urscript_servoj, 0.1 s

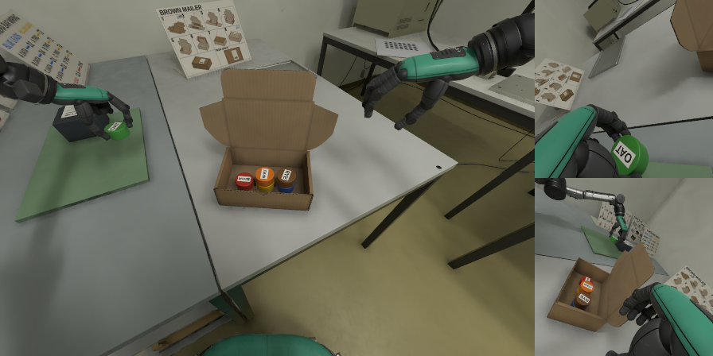R joints 60 42 -8 95 93 -97 -39, 547 -235 953, 7 23 -97, 32 91 24, 50, tips 15 14 124, 21 79 125, 4 80 125, -13 80 122, -27 82 109. L joints 59 43 -6 73 66 -85 -36, 642 399 859, 7 -5 -100, -83 56 -8, 45, tips 15 -14 125, 24 -74 125, 6 -75 125, -10 -42 57, -22 -41 52. Torso joints 142. Base. Head 0 34. Camera 201 0 1173, 65 0 -76, 0 -100 0
servoj([1.0408, 0.7391, -0.1393, 1.6573, 1.6188, -1.6924, -0.6780]) # right
rq_move(122) # right
set_thumb([0.015, 0.014, 0.124]) # right
set_index([0.021, 0.079, 0.125]) # right
set_middle([0.004, 0.080, 0.125]) # right
set_ring([-0.013, 0.080, 0.122]) # right
set_little([-0.027, 0.082, 0.109]) # right
servoj([1.0365, 0.7533, -0.1040, 1.2817, 1.1500, -1.4823, -0.6342]) # left
rq_move(135) # left
set_thumb([0.015, -0.014, 0.125]) # left
set_index([0.024, -0.074, 0.125]) # left
set_middle([0.006, -0.075, 0.125]) # left
set_ring([-0.010, -0.042, 0.057]) # left
set_little([-0.022, -0.041, 0.052]) # left
set_torso([0.142])
set_base([0.000, 0.000, 0.0000])
set_head([-0.0018, 0.6009])

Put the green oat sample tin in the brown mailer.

servoj([1.0429, 0.7393, -0.1389, 1.6579, 1.6190, -1.6932, -0.6769]) # right
set_thumb([0.015, 0.015, 0.124]) # right
set_ring([-0.013, 0.080, 0.121]) # right
servoj([0.8942, 0.7699, -0.0868, 1.5411, 1.1614, -1.4772, -0.4543]) # left
rq_move(175) # left
set_thumb([0.016, -0.030, 0.123]) # left
set_index([0.023, -0.068, 0.125]) # left
set_middle([0.006, -0.068, 0.124]) # left
set_ring([-0.011, -0.043, 0.057]) # left
set_little([-0.021, -0.042, 0.051]) # left
set_base([0.000, 0.000, 0.0001])
